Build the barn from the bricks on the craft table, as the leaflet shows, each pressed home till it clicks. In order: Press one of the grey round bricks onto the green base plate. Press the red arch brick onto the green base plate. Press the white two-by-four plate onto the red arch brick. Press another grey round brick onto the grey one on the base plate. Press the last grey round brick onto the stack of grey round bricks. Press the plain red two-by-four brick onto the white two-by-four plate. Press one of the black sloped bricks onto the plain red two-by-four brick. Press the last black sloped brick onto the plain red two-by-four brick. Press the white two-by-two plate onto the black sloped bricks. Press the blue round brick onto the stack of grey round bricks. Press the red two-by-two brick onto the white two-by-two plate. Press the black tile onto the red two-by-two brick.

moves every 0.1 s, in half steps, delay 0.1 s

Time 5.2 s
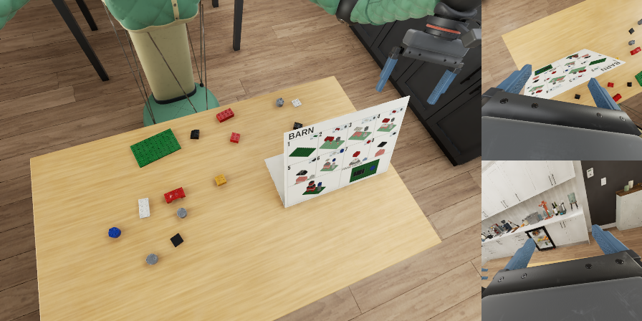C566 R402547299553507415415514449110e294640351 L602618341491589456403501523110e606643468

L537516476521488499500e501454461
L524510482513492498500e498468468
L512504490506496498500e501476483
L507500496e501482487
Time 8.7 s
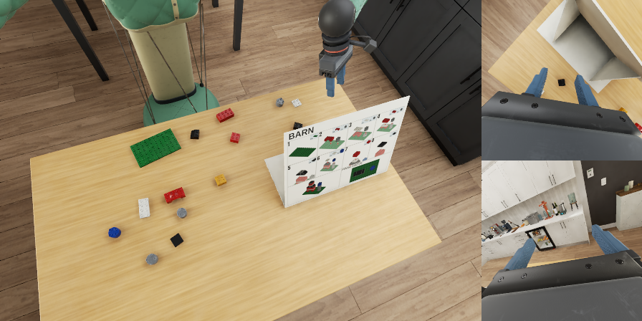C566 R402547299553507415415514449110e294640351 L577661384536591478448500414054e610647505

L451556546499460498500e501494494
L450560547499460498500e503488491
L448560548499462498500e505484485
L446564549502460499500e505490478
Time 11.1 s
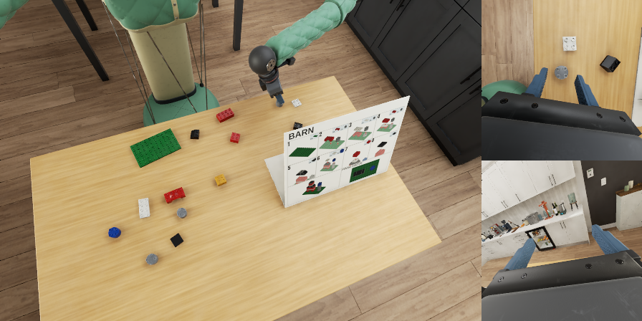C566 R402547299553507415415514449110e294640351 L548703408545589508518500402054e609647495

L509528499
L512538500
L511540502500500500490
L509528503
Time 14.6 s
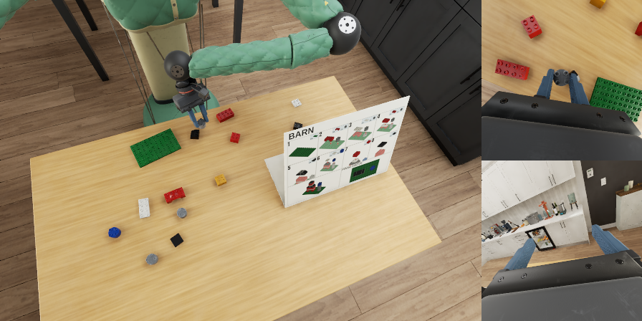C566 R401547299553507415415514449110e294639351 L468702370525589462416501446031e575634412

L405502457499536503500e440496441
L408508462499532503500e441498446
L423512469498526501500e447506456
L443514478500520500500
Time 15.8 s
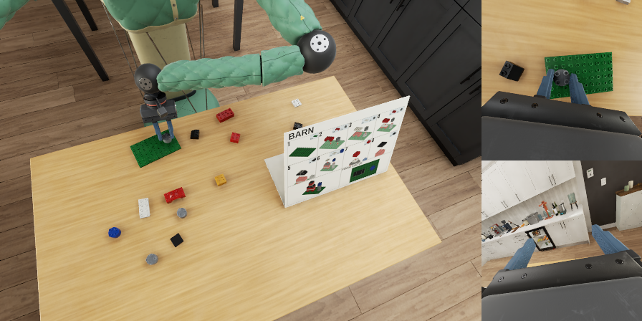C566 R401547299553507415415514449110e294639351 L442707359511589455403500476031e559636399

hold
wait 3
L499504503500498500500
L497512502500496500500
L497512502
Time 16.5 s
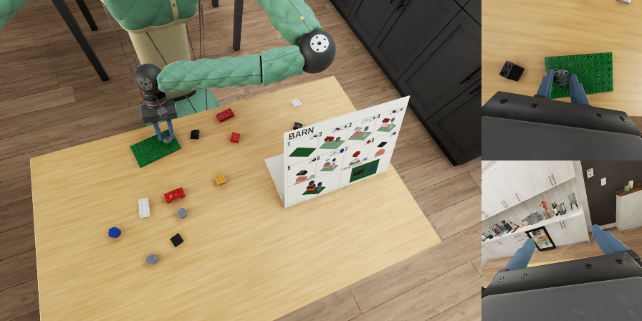C566 R401547299553507415415514449110e294639351 L442708359511589455403500475031e558637399

L499508503
L501508502
L502510503
L501512502
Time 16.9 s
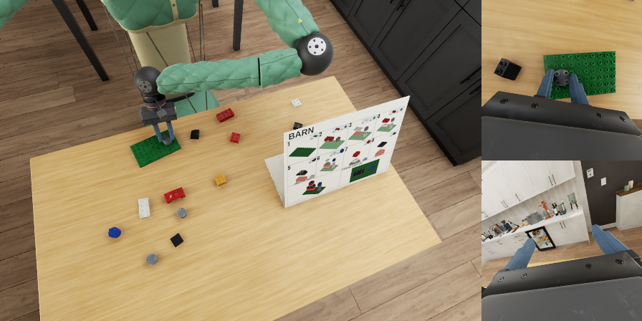C566 R401547299553507415415514449110e294639351 L442710359512589455403500474031e558638399

L502518503
L502518503
L502516503503500501500
L502508503e496498498
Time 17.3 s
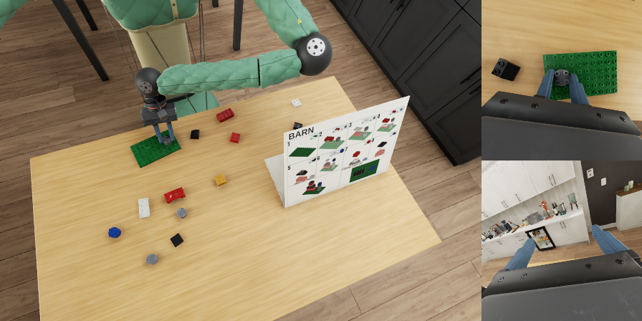C566 R401547299553507415415514449110e294639351 L442711359512588454403500474031e558639399

L502500503
hold
L501498504
hold
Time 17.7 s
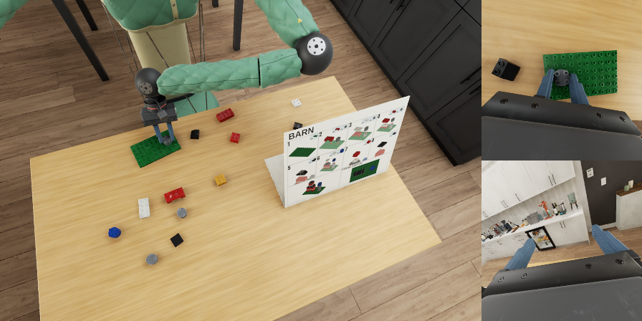C566 R401547299553507415415514449110e294639351 L442711359512589456403500474031e558638399

hold
L501498502500500500514
L501496502
hold
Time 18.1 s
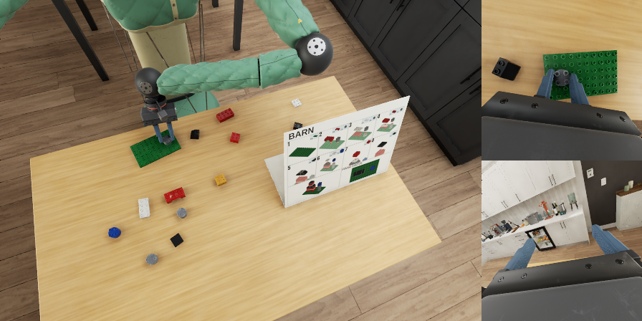C566 R401547299553507415415514449110e294639351 L442711359512589456403500474042e558638399

L499492503
L501482502
L502470499
L508456476499498498500
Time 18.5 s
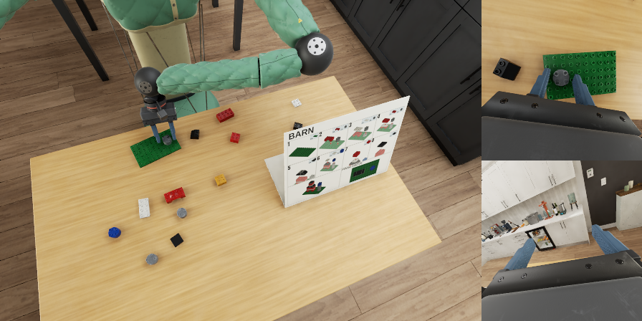C566 R401547299553507415415514449110e294639351 L442708359512589456403500474045e558637399

L514446448497494499540
L521454415494492499540e497464488
L524470398493490497540e490472485
L527482387493490497529e485480484
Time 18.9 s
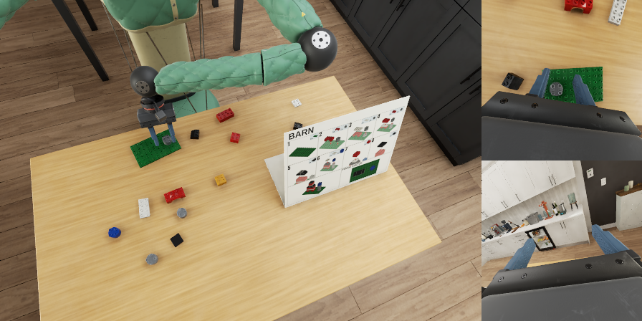C566 R401547299553507415415514449110e294639351 L445700346514588454405500470068e557630396

L526488390492490498500e480490484
L527494392492490498500e477496484
L526498397493490497500e474500481
L522508416494492499500e472506483
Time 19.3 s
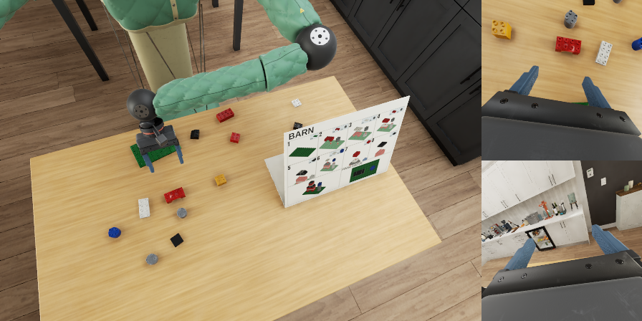C566 R401547299553507415415514449110e294639351 L450699322519585452407500463086e554628393

L516512440494496499500
L511516462
L507514481
L504508495
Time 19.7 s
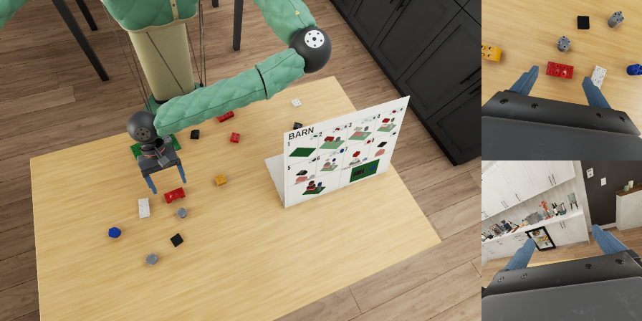C566 R401547299553507415415514449110e294639351 L453702310521584450408500461086e551629392

L502504499
L501500502
hold
hold
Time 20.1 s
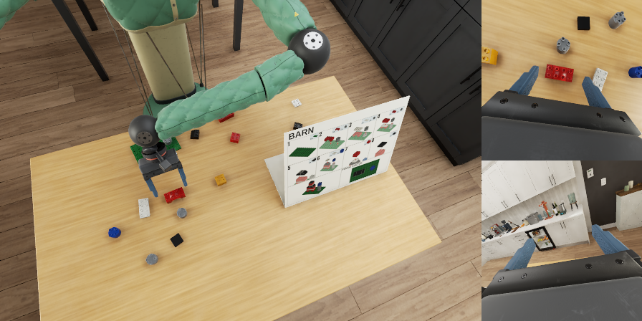C566 R401547299553507415415514449110e294639351 L453703310521584450408500461086e551629392

L504512499500498500500
L508528495500496500500
L511540491500496500500
L508538490500496500490
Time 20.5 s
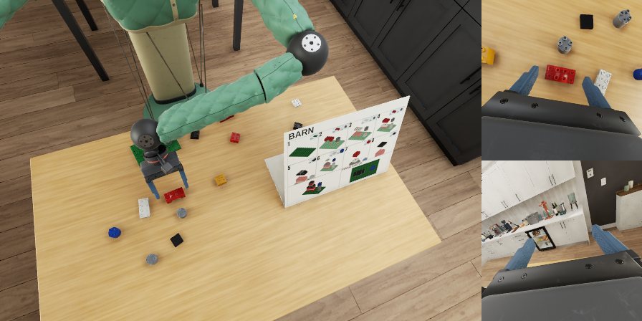C566 R401547299553507415415514449110e294639351 L454710308523584451409500459086e550633392

L506526494
L502512499
hold
L501498502
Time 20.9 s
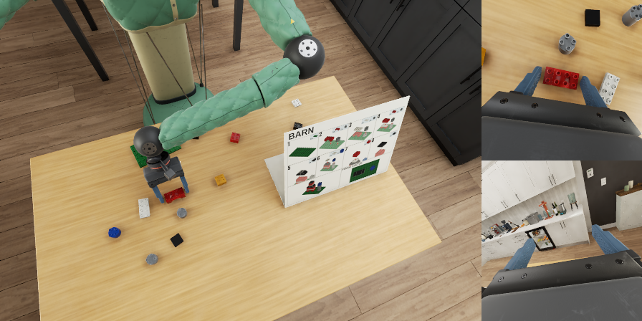C566 R401547299553507415415514449110e294639351 L455713307523584451409500458076e549635393

L501496502500500500476
hold
hold
hold
hold
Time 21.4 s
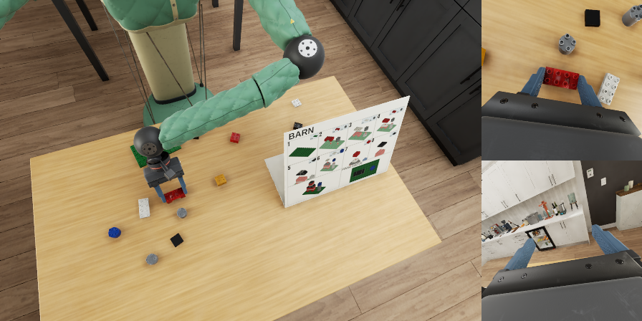C566 R401547299553507415415514449110e294639351 L455713307523584451409500458062e549635393

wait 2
L499484503
L497470509
L479458530e495482492
L461454557500496500500
L443460578500494500500
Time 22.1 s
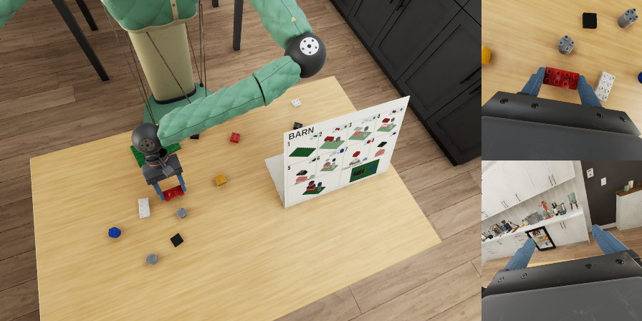C566 R402547299553507415415514449110e294639351 L452707311523584451409500458062e549632392

L435472590500492500500
L432482597500492500500e462516482
L432488597500492500500e456518481
L434494596500492500500e452526481
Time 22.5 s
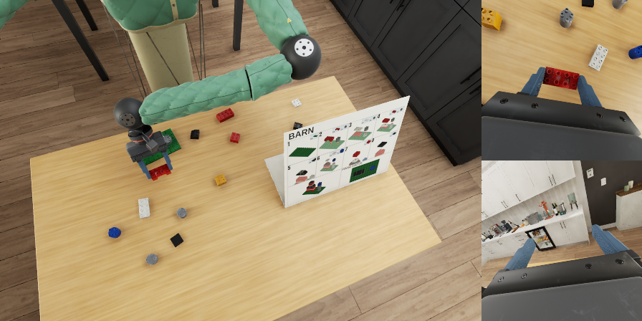C566 R401547299553507415415514449110e294639351 L439702329525584452412500453062e543634389

L436502589500492500500e450532482
L446510575500494500500e454530485
L463516553500496500500e463506484
L480520532e471492485
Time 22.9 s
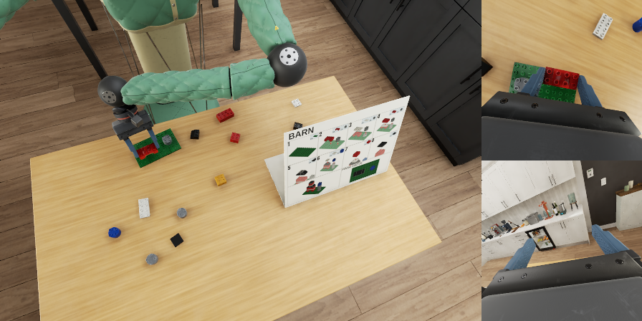C566 R401547299553507415415514449110e295639351 L427703345528584453414500449062e535638386

L492518517e482482488
L497512507e488492493
Le493498497
hold
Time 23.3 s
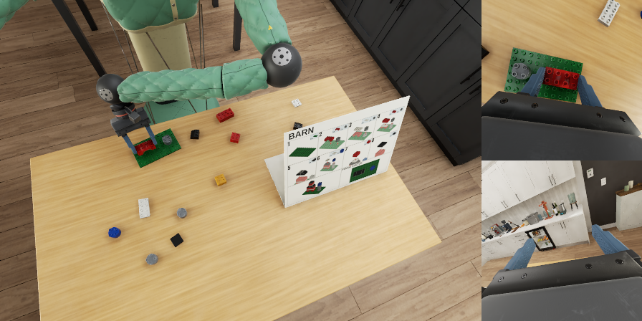C566 R401547299553507415415514449110e295639351 L425707348528584453414500448062e532635384

L502498503
L502498503
hold
hold
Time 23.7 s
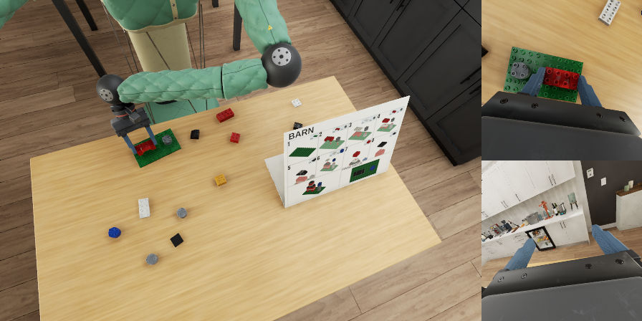C566 R401547299553507415415514449110e294639351 L425707348528584453414500448062e533635384

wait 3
L501504502500498500500
L501512502
L501512502
L501508502
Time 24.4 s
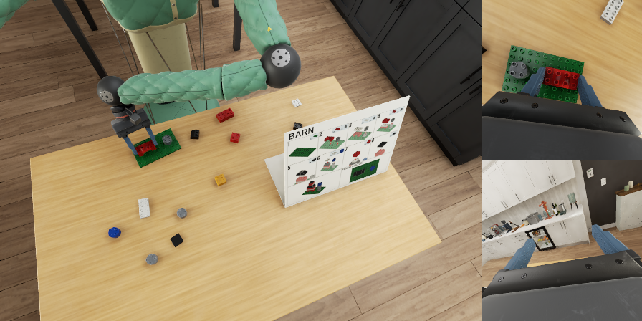C566 R401547299553507415415514449110e294639351 L425709348528584454415500448062e532637384

L501506502
L501510502
L501512502
L501518502
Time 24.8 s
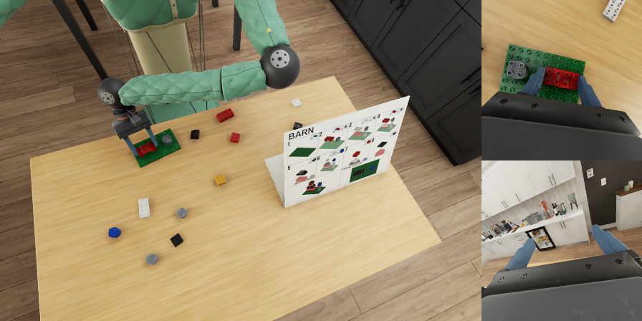C566 R401547299553507415415514449110e294639351 L425711348528584453415500448062e532638384

L501518502
hold
L501508502
L501500502
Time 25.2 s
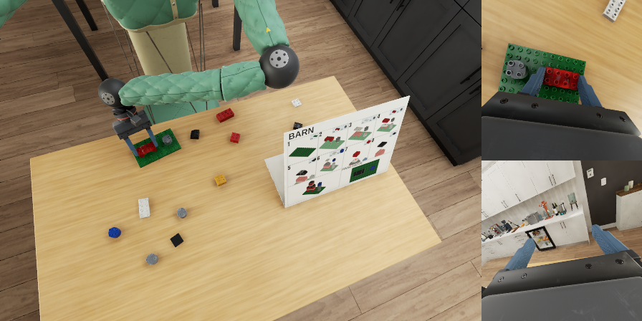C566 R401547299553507415415514449110e294639351 L425711348529584453415500448062e532638384

L501498502
hold
hold
hold
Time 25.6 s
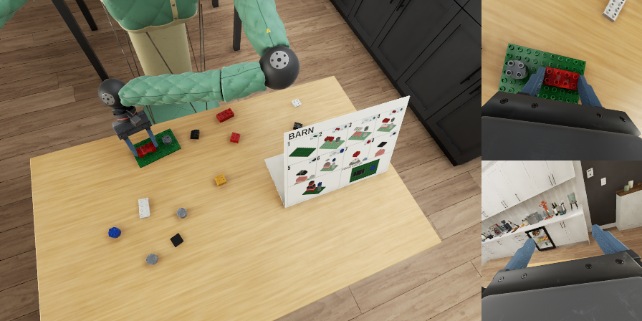C566 R401547299553507415415514449110e294639351 L425711348529584454415500448062e532638384

L502498503500500500514
hold
L501496502
hold
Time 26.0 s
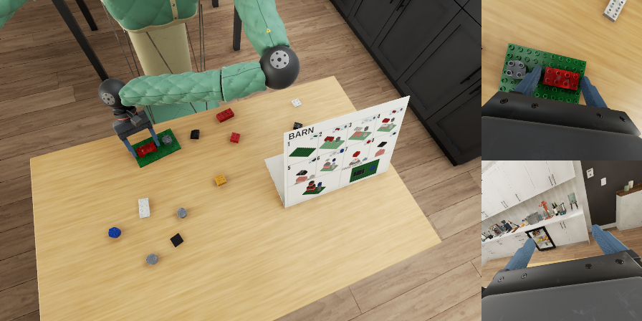C566 R401547299553507415415514449110e294639351 L425711348529584454415500448076e532638385

hold
hold
L501494502
L501482502
L502470499
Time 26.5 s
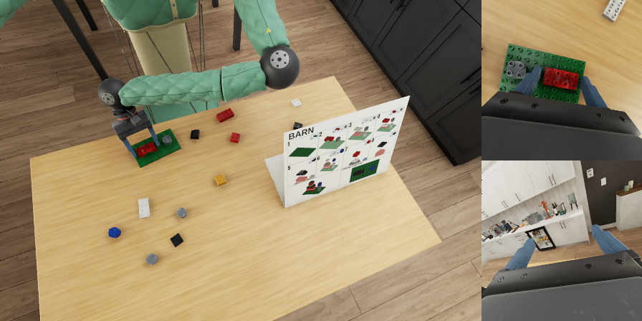C566 R401547299553507415415514449110e294639351 L425710348529584454415500448076e532637384

L502456477500504500500
L505448449500510500500e503456491
L507454419500514500500e503454491
L510468398499518498477e505458492
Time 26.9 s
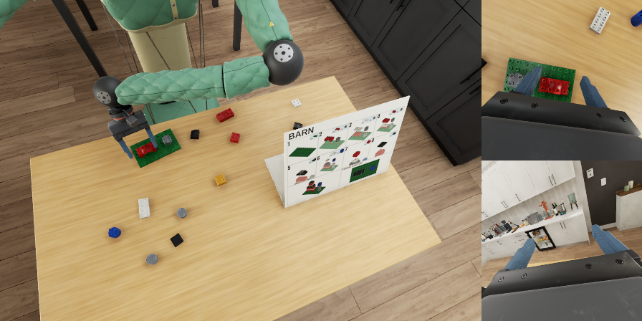C566 R401547299553507415415514449110e294639351 L426701338526584452412500453076e533629383

L509482389498520501500e498472494
L510486384497520499500
L510494391497520499500
L509498396497518499500
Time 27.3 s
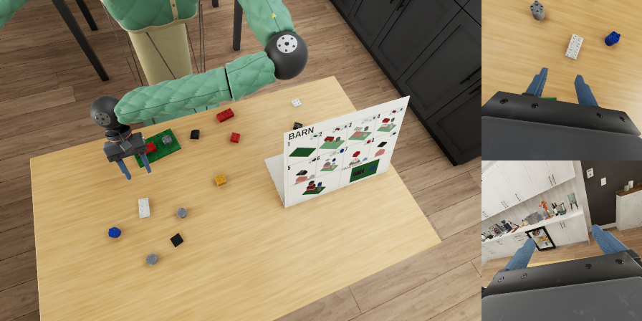C566 R401547299553507415415514449110e294639351 L427699315520583449406501465053e533624382

L509506415498514501500
L509512437498510501500
L507516462e485510495
L504514483
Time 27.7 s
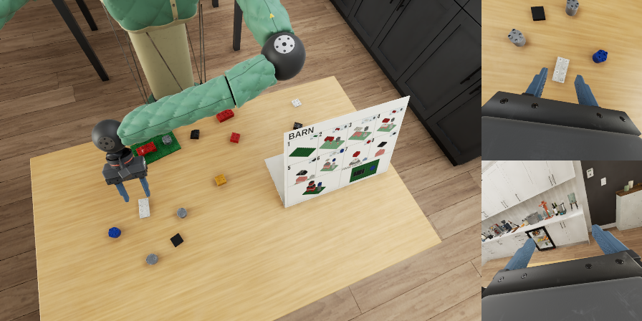C566 R401547299553507415415514449110e294639351 L429702300516583447404500472053e531624381

L501508494
L500504500
hold
hold
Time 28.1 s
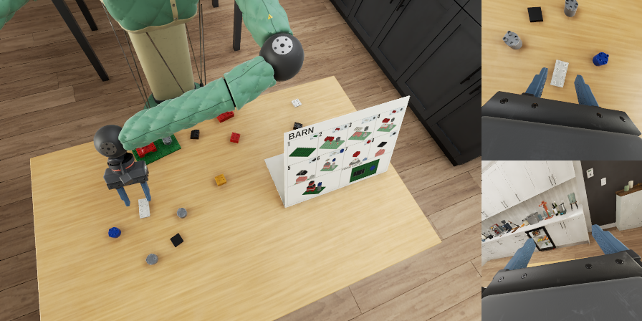C566 R401547299553507415415514449110e294639351 L429703299516583447404500472053e531625381

hold
L503508501500502500500
L505518497
L506534491500506500500
L506542487500508500500
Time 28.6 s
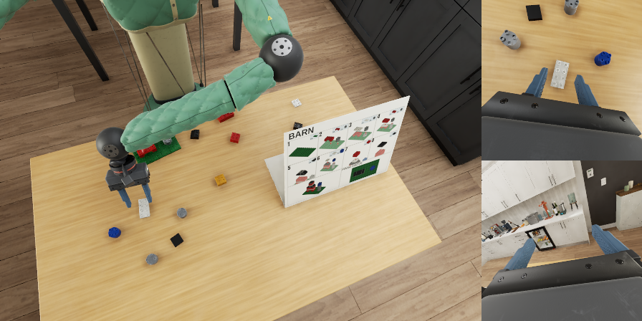C566 R401547299553507415415514449110e294639351 L429707298515583446403500474053e531627381

L505540490
L505528492498502501490
L501514497
L501506502
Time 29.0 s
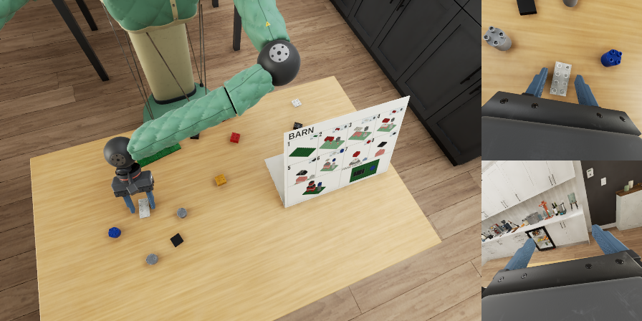C566 R401547299553507415415514449110e294639351 L430714296513583446403500477043e530631382

hold
L501498502
L501496502500500500476
hold
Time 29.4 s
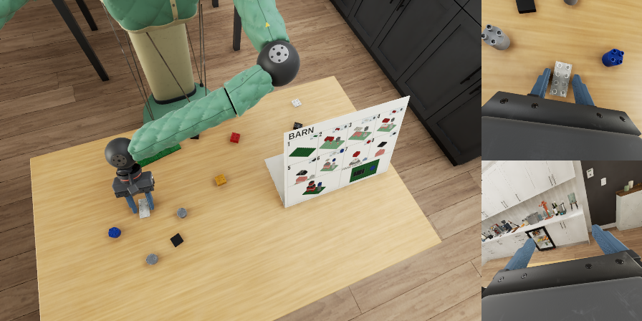C566 R401547299553507415415514449110e294639351 L430715296513583446403500477031e530632382

hold
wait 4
L499486503
L500472507500504500500
L497462521500514500500e512474500
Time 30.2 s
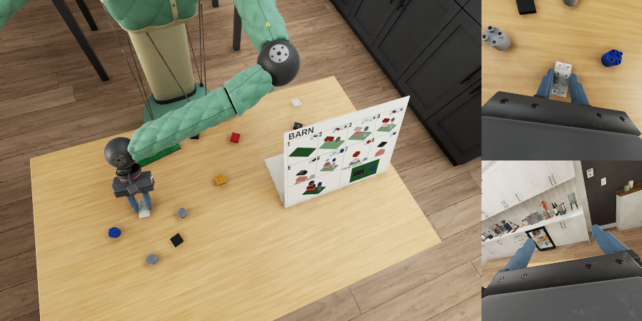C566 R401547299553507415415514449110e294639351 L430711296512583446402500479031e531630382

L495458537500524500500
L495462547500530500500
L494472554500536500500
L493480555500538500500
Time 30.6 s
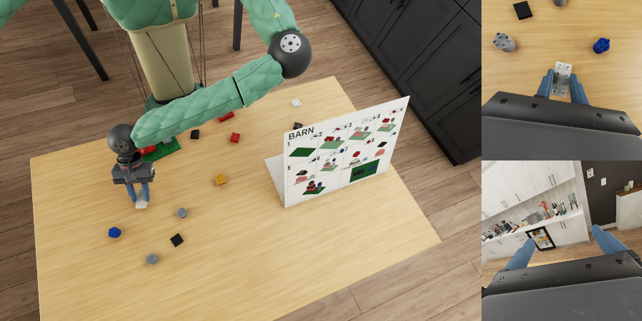C566 R401547299553507415415514449110e294639351 L429706304501583444400500498031e539624384

L493484552500538500500
L492486553500538500500e534482516
L492486553501538502500e531482515
L492486553501538502500e531478515
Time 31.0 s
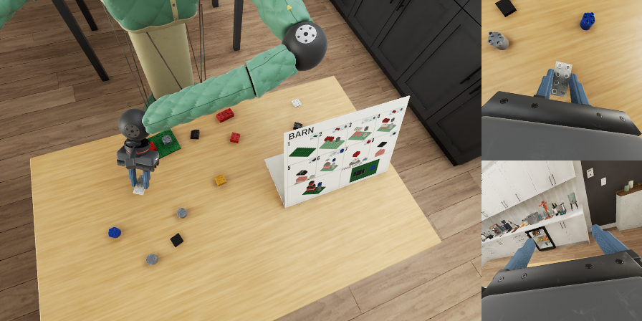C566 R401547299553507415415514449110e294639351 L427703316485583446404500528031e547619388

L492488553501538502500e529480515
L493488555500536500500e522478512
L493490555500536500500
L493490555500538500500
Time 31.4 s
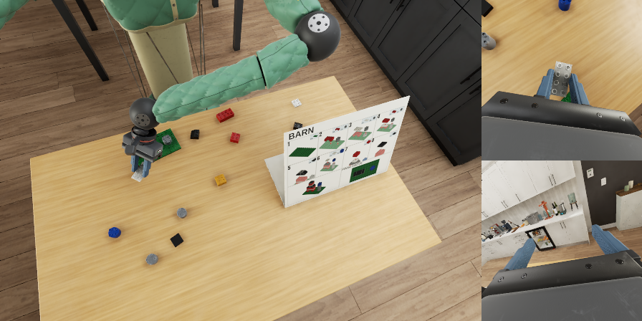C566 R401547299553507415415514449110e294639351 L426701326473583451413500549031e553614391

L494492557500538500500
L492492558500538500500e514466507
L493494559500538500500
L493496559500536500500
